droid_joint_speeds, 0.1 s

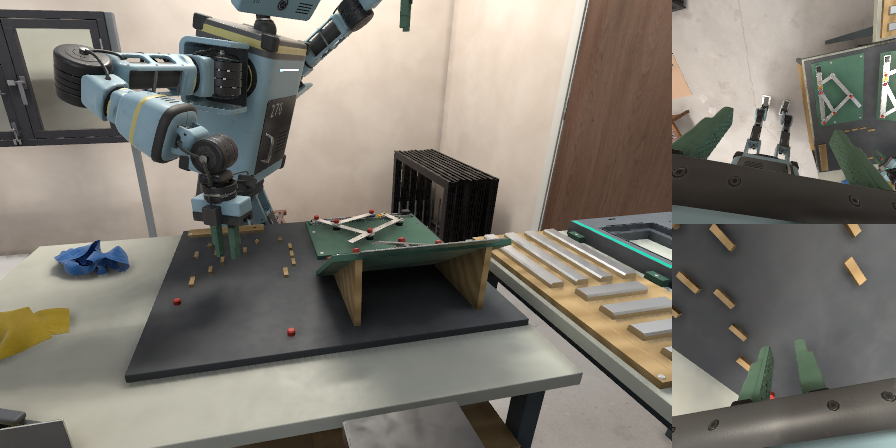R joints 98 118 -111 119 80 -64 -83, 179 -575 84, 1 1 -100, 100 -9 1, 26. L joints 142 0 -87 46 -64 116 -126, 483 16 556, 0 0 -100, 0 -100 0, 110. Torso joints 482. Base. Camera 571 -1240 445, -21 90 -38, 97 23 0

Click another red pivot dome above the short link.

[0.05, 0.18, -0.06, -0.61, 0.29, 0.06, -0.86, 0.77, -0.04, 0.01, -0.01, 0.02, 0.00, -0.02, 0.00, 0.00, 0.007, 0.000, 0.000, 0.00]
